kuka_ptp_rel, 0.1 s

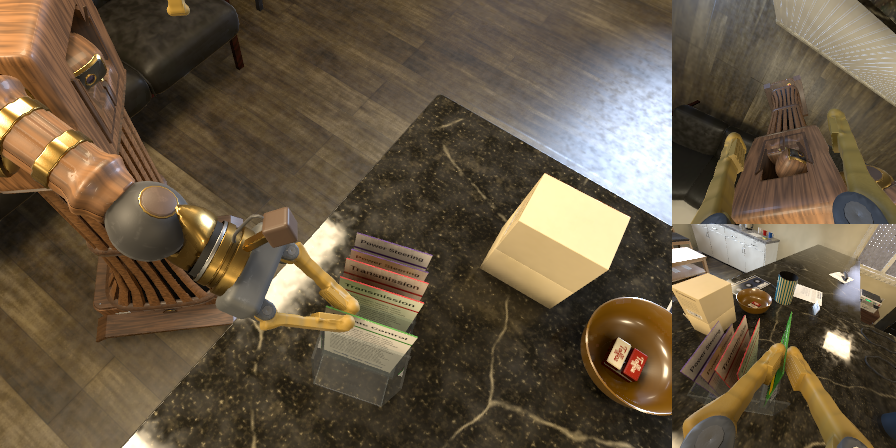R joints 166 15 -36 92 66 -12 -73, 538 -595 301, 81 -37 -45, -43 -90 -1, 0. L joints 161 -9 51 70 -10 -91 51, 360 -60 307, 0 0 -100, 0 -100 0, 100. Torso joints 506. Camera 500 -729 776, 8 45 -89, 99 -13 3

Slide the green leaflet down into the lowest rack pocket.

R: PTP_REL {A1 -0.94, A2 -2.21, A3 -2.18, A4 -1.37, A5 -0.72, A6 -3.04, A7 3.08}
L: PTP_REL {A1 0.03, A2 0.08, A3 -0.01, A4 0.10, A5 -0.01, A6 0.04, A7 -0.02}
